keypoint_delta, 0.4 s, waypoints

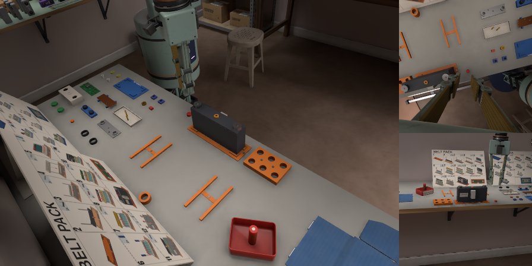R -89 467 688, 1 100 -1, -38 1 92, 36. Base. Camera 606, -7 71 70, 100 9 0

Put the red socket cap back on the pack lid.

R496579509507501505488500496 B500500500
